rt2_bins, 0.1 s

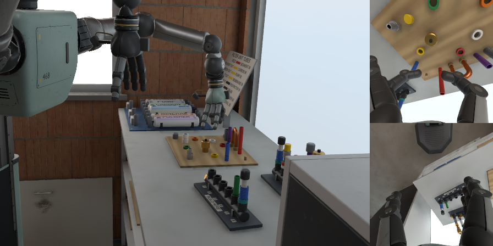R 361 -65 361, 0 0 -100, 0 100 0, 126, tips 0 -75 145, 23 74 147, 0 74 147, -23 74 147. L 534 528 127, 13 -8 -99, 21 98 -5, 36, tips 0 28 129, 23 -103 129, 0 -26 130, -23 -99 132. Base. Camera 711 -1074 573, -18 95 -27, 98 20 4

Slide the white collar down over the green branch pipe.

0 128 128 128 128 128 128 0 128 128 128 128 128 128 128 128 128 128 128 128 124 147 124 128 128 135 182 128 128 128 128 128 128 128 128 128 128 128 128 128 128 128
